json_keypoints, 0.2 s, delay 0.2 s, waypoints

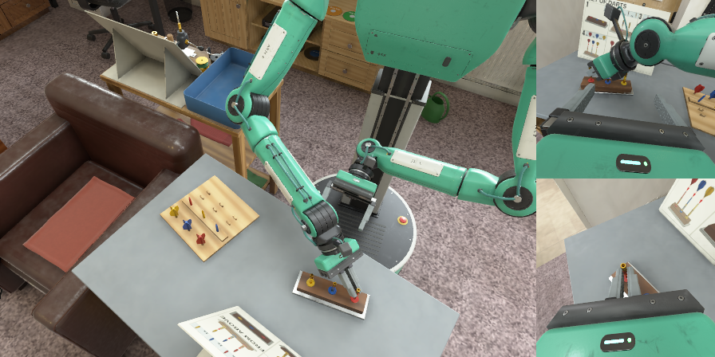R 587 45 73, 41 66 -63, 85 -53 0, 8. L 430 -48 132, 96 -10 -26, -10 -99 0, 110. Base. Camera 992 -23 1012, -55 -23 -80, -39 92 0
{"right": {"points": [538.2, -34.4, 149.4, 575.3, 51.8, 73.3, 598.8, 37.3, 73.4]}, "left": {"points": [314.9, -36.4, 164.0, 423.6, -112.5, 132.2, 436.6, 16.8, 132.7]}, "base": [0.0, 0.0, 0.000]}

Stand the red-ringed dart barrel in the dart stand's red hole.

{"right": {"points": [538.1, -34.7, 135.5, 578.5, 49.3, 59.4, 595.5, 38.8, 59.5]}, "left": {"points": [315.2, -36.6, 163.9, 423.7, -113.0, 132.1, 437.0, 16.3, 132.5]}, "base": [0.1, 0.0, 0.000]}
